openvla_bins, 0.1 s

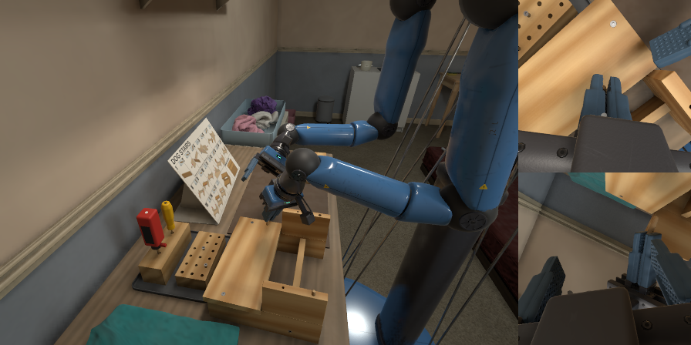R 3 41 774, -43 76 -49, 80 57 18, 94. L 27 119 737, -30 61 74, 88 -11 46, 6. Base. Camera 681, 0 -85 -52

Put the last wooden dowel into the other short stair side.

128 128 128 128 128 128 255 142 122 128 129 141 134 0 128 128 128
